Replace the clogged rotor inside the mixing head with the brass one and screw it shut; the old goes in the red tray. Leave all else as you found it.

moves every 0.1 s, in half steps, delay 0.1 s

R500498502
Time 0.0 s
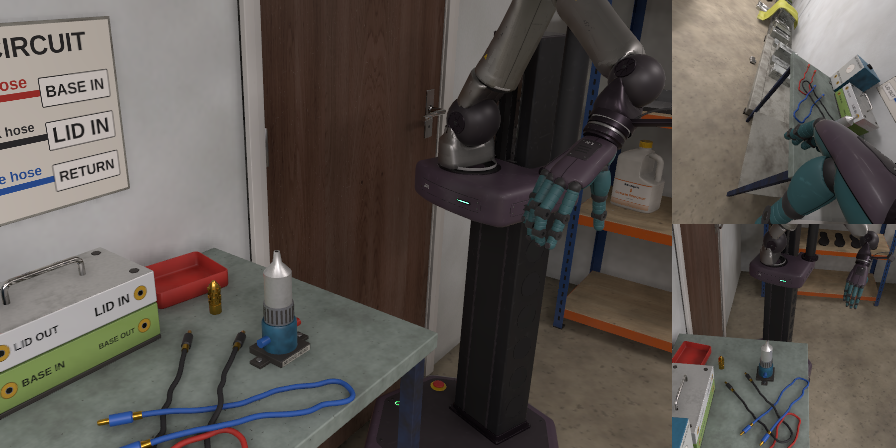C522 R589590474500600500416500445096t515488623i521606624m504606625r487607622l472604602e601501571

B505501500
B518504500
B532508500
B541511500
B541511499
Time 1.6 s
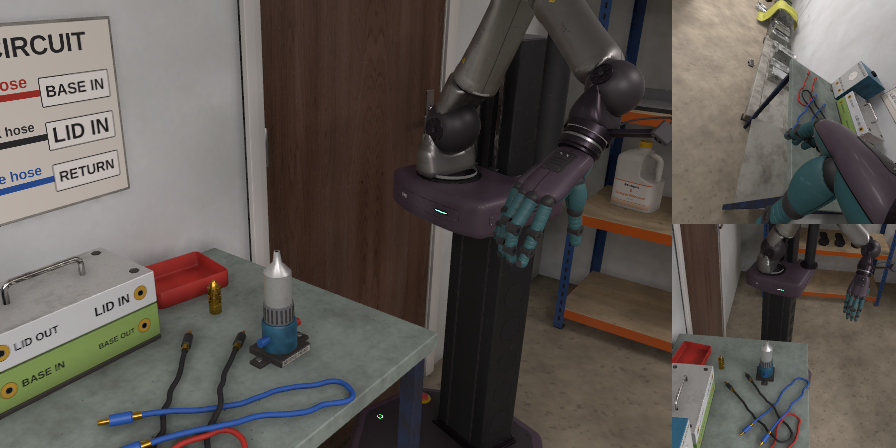C522 R575590459500600500416500445096t515488623i521606624m504606625r487607622l472604602e587501556

R447496513500520500500t500512501i500488501m500488500r500488500l500491505
R410496519500538500500t500513501i500487500m500488500r500489500
R382494525500554500500t500505500i500497500m500499500r500494500l501495502
R357494530500574500500t500510501i500495501m500497500r500493500l501494502
R343492534500590500500t500505500i500496500m500495500r500496500l500498501
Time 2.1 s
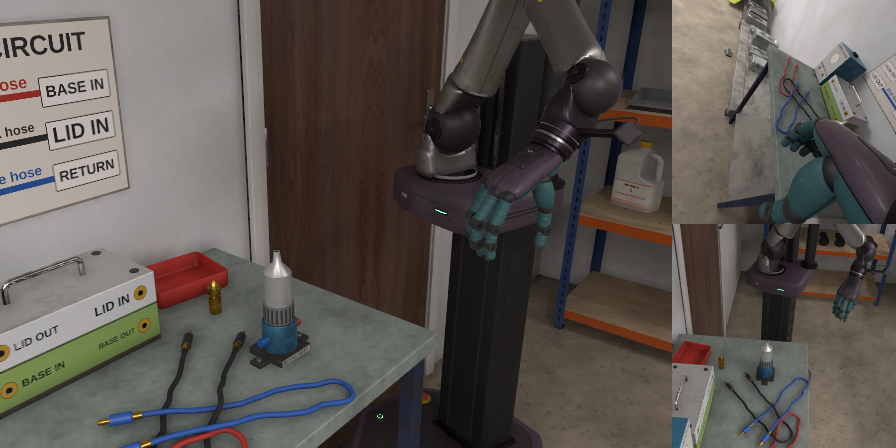C522 R561590461500600500407500464076t515502624i521592625m504594625r488592622l472594607e585501555

R335492535500604500500t500503500i500496500m500495500r500497500l500497501
R333492535500612500500t500498500i500502500m500499500
R333492535500616502500t500512499i500495500m500496500
R333494537500618502500t500499500i500501500m500499500
R333494537500616502500t500508500i500495500m500497500
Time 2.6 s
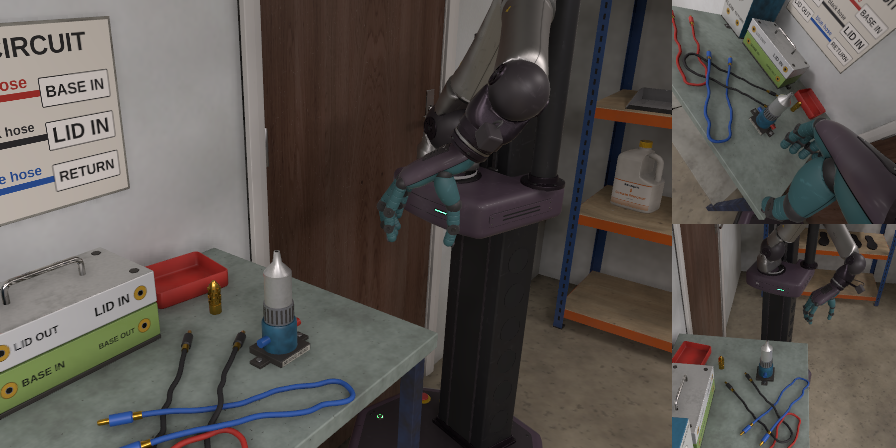C522 R529589467500600500406500535061t515511625i521586626m504588625r488589622l473590609e582507542

R335498537500610500500t500494500i500501500m500499500
R339500536500598500500m500499500
R347502535500586500500
R363502531500568500500m500501500
R383502529500550500500
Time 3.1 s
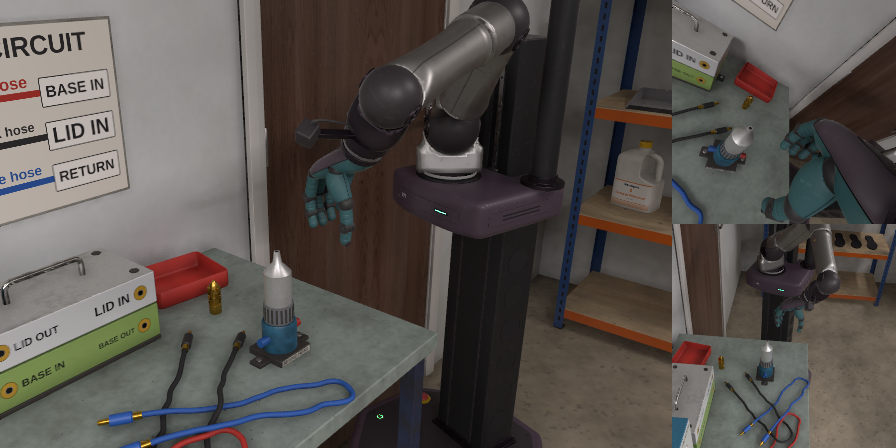C522 R497588473500600500451500587065t515507625i521587626m504587625r488588622l473590609e565521523

R406502524500530500500
R428502519
R455500512
R477500507
hold
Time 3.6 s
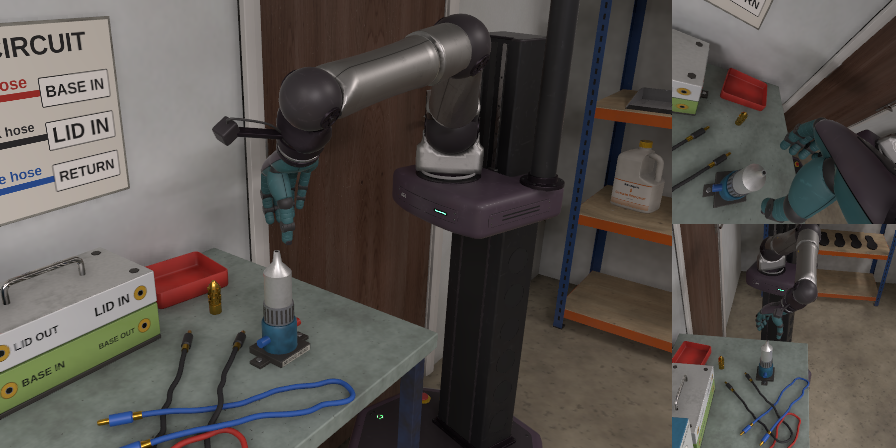C522 R481589476500600500468500595066t515506625i521587626m504588625r488588622l473590609e550529518

hold
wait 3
R503498506
hold
R503496506
hold
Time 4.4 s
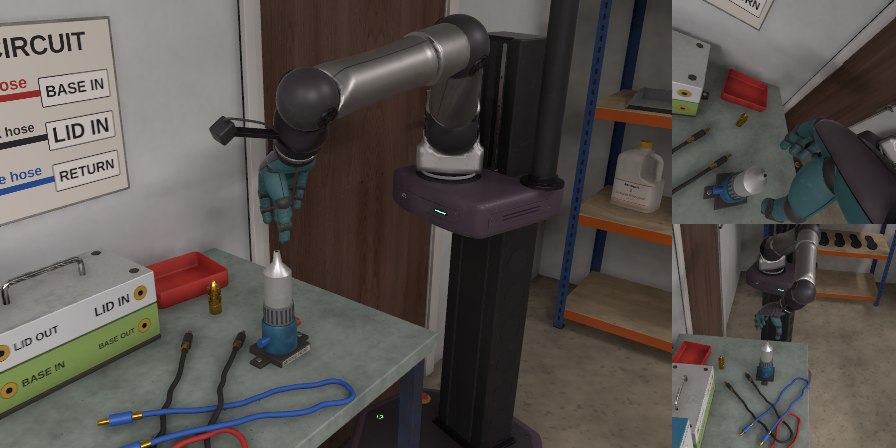C522 R480589476500600500467500595066t515506625i521587626m504588625r488588622l473590609e550529518

hold
R500498504
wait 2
R500502504
R500514504e498520496
R500532504e498538496
R500550502e498556496
R500564502e498562496
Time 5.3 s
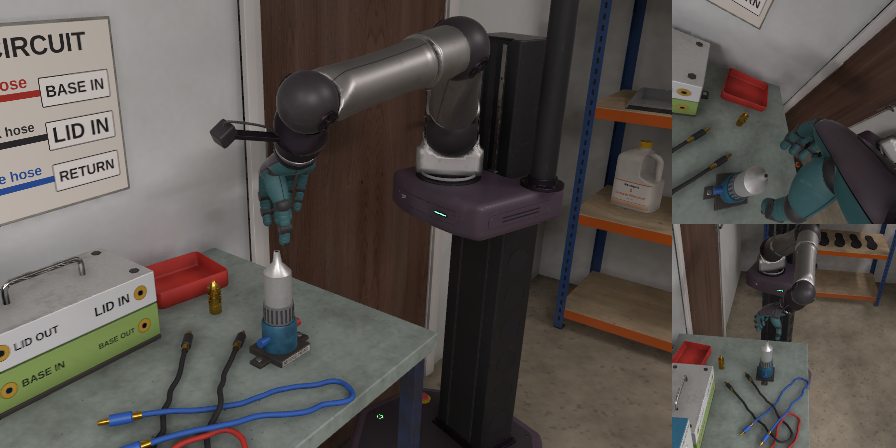C522 R480591477500600500468500595066t515506625i521587626m504588625r488588622l473590609e550531518

R500566502e498564496
R502566504e500564496
R502562504e500564498
R502560504e500564498
R500556504e498562498
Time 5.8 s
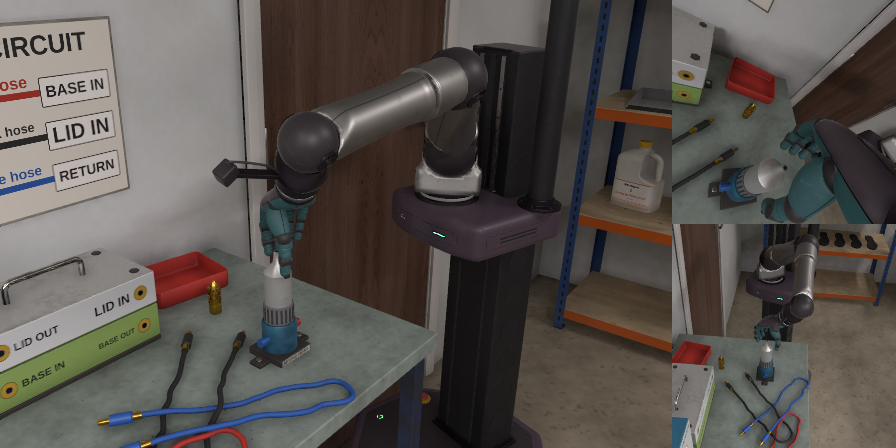C522 R480604476500600500467500595066t515506625i521587626m504588625r488588622l473590609e550543517

R500544504e496560500
R500528504
hold
R500502502
hold
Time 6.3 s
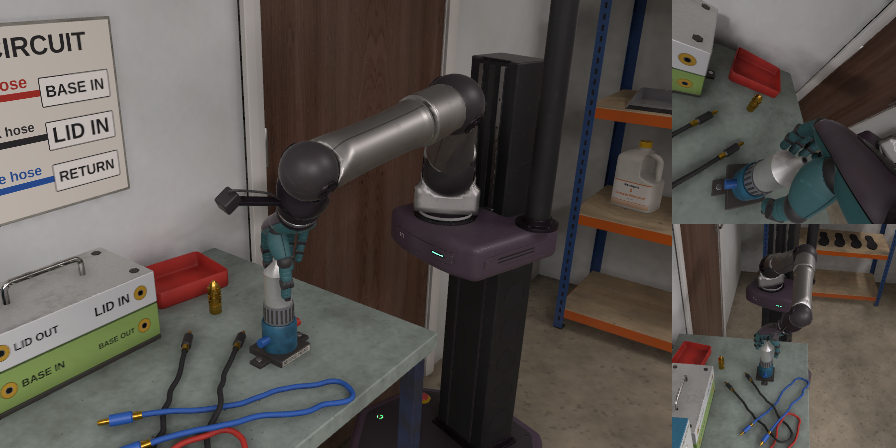C522 R480612477500600500468500595066t515506625i521587626m504588625r488588622l473590609e550553518

hold
hold
R498500502500502498500t500504500i500497500m500495500r500495500l500494500
R496502500t500510500i500491500m500489500r500489500l500488500
Rt500511500i500490500m500488500r500488500l500487500
Rt500511500i500489500m500488500r500488500l500488500
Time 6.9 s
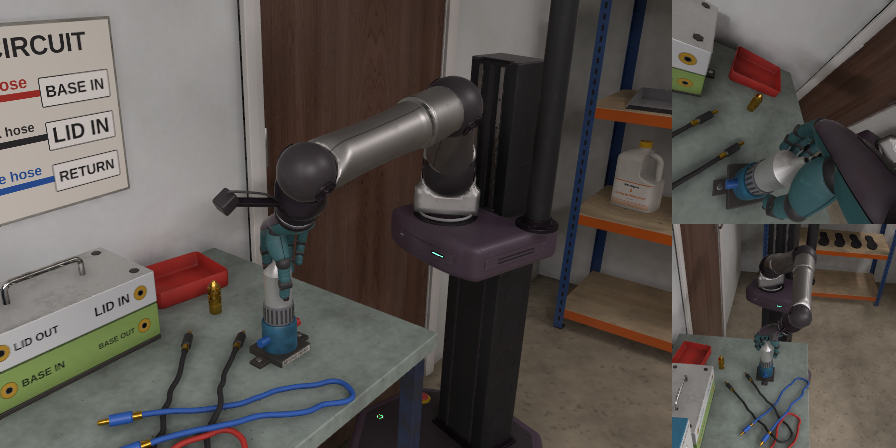C522 R480612476500600500468500595053t515513625i521581626m504580626r488581622l473580609e549553518

R500500502t500510500i500487500m500488500r500488500l500489500
Rt500510500i500488500m500489500r500489500l500495500
Rt500500499i500497499m500499499r500495500l500497500
Rt501513497i500493498m500497498
Rt502526493i499487496m500494497
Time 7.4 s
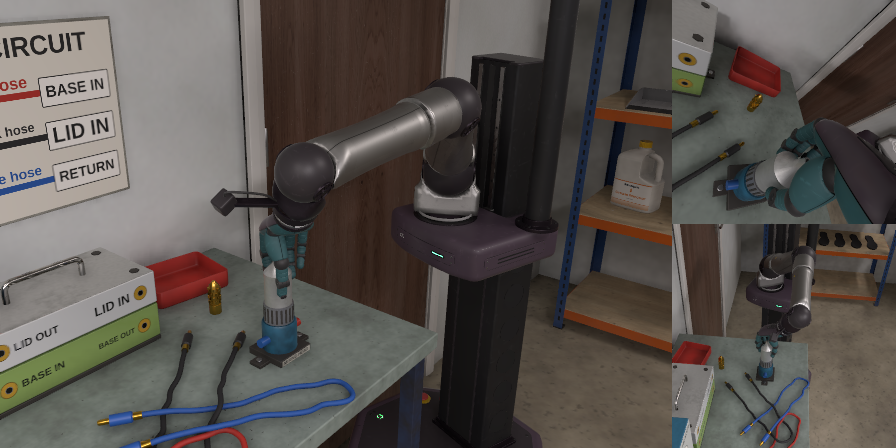C522 R479613476501600500468500595038t515519625i521572626m504572626r488566622l472569609e548554517

Rt503533489i499481495m500490497
Ri499481494
Rt503533489i499478494m501487496r500497500l500497500
Rt502532489
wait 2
R500498502500486500500
